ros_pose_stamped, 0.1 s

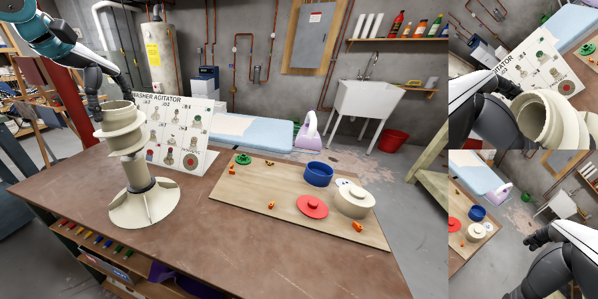R 398 -368 421, 0 0 -100, 100 0 0, 96, tips 15 -12 123, 21 106 124, 4 106 125. L 490 398 314, 0 0 -100, -99 -10 0, 84, tips 15 2 124, 24 -98 126, 6 -97 125. Base. Head 18 32. Camera 197 28 443, 81 26 -53, 31 -95 0
right_pose: {position: {x: 0.3976, y: -0.3678, z: 0.4209}, orientation: {x: 0.707, y: 0.708, z: 0.000, w: 0.000}}
right_gripper: {position: 0.0960}
right_thumb: {thumb_x: 0.0150, thumb_y: -0.0120, thumb_z: 0.1231}
right_index: {index_x: 0.0212, index_y: 0.1056, index_z: 0.1243}
right_middle: {middle_x: 0.0040, middle_y: 0.1063, middle_z: 0.1253}
left_pose: {position: {x: 0.4896, y: 0.3981, z: 0.3137}, orientation: {x: 0.742, y: -0.671, z: -0.002, w: 0.001}}
left_gripper: {position: 0.0842}
left_thumb: {thumb_x: 0.0150, thumb_y: 0.0017, thumb_z: 0.1245}
left_index: {index_x: 0.0236, index_y: -0.0981, index_z: 0.1265}
left_middle: {middle_x: 0.0063, middle_y: -0.0969, middle_z: 0.1250}
base: {forward: 0.0000, left: 0.0000, turn_left: 0.000}
head: {pan: 0.315, tilt: 0.555}

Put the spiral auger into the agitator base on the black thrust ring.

right_pose: {position: {x: 0.3974, y: -0.3680, z: 0.4209}, orientation: {x: 0.707, y: 0.708, z: 0.000, w: 0.000}}
left_pose: {position: {x: 0.4891, y: 0.3979, z: 0.2932}, orientation: {x: 0.742, y: -0.671, z: -0.002, w: 0.001}}
left_gripper: {position: 0.0694}
left_thumb: {thumb_x: 0.0159, thumb_y: -0.0264, thumb_z: 0.1243}
left_index: {index_x: 0.0227, index_y: -0.0886, index_z: 0.1282}
left_middle: {middle_x: 0.0063, middle_y: -0.0800, middle_z: 0.1239}
